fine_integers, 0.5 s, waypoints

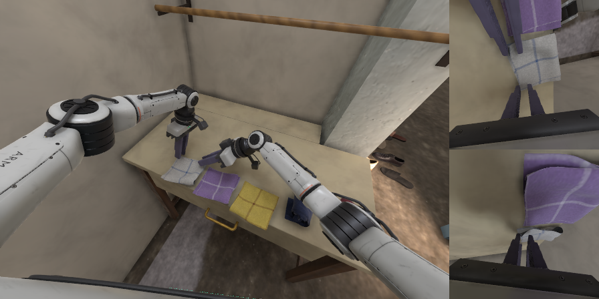R 554 133 811, 11 77 -63, -91 34 25, 20. L 581 238 812, -15 24 -96, -92 33 22, 20. Base. Head 6 49. Camera 148 8 1355, 66 7 -75, 10 -100 0
55400,13288,81113,-12610,20698,8936,2023,58148,23820,81201,-17493,25551,4389,1969,0,0,0,993,8502

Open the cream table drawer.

57282,11499,84968,-13338,19491,6596,2486,60710,24050,85030,-17163,24557,1415,2611,-4,6,-1,994,8493
